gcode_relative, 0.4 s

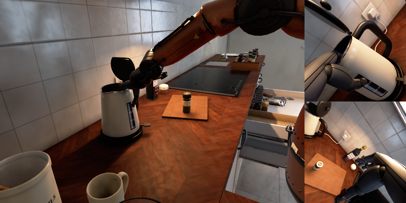R 514 -168 419, 0 0 -100, 100 0 0, 81, tips 13 -10 103, 18 89 104, 3 90 105, -11 90 102. L 738 191 157, 19 -8 -98, -97 13 -20, 24, tips 13 -22 104, 18 -61 105, 3 -55 105, -10 -61 101. Camera 306 717 422, 49 -79 -37, -86 -52 -5

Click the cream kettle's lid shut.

T1 G91 G1 X0.0 Y0.1 Z0.0
T2 G91 G1 X1.3 Y0.3 Z9.9 A0.0 B0.0 C0.0 S26.4
T2 M100 (thumb) 0.0 3.5 0.1
T2 M100 (index) 0.0 -0.2 -0.2
T2 M100 (middle) 0.0 -4.0 -0.1
T2 M100 (ring) -0.2 1.2 1.0
